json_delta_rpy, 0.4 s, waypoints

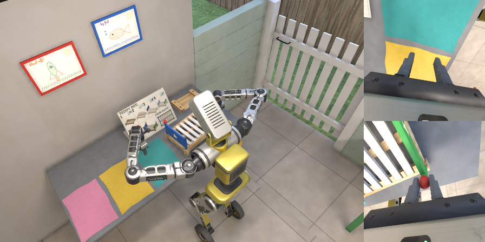R 364 -306 161, 0 0 -100, -11 -99 0, 22. L 427 310 222, -1 0 -100, -100 -1 1, 45. Base. Camera -561 641 1606, 55 -37 -75, -63 -78 -7

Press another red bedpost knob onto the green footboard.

{"right": {"position": {"x": 0.0, "y": 0.0, "z": 5.0}, "rotation": {"roll": -0.1, "pitch": 0.1, "yaw": 0.0}, "grip": 0.00}, "left": {"position": {"x": 0.2, "y": 0.1, "z": -0.1}}, "base": {"forward": 0.0, "left": 0.1, "turn_left": 0.0}}
